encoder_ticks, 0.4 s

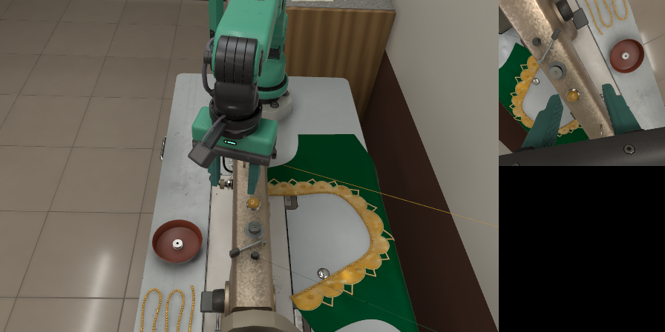R joints -37 41 41 98 7, 462 346 316, 0 0 -100, 50 -87 0, 48. Camera 777 655 832, -51 -45 -74, -70 71 4
1630,2513,2510,3167,2128,48

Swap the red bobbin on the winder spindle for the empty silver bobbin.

1634,2510,2512,3169,2124,51
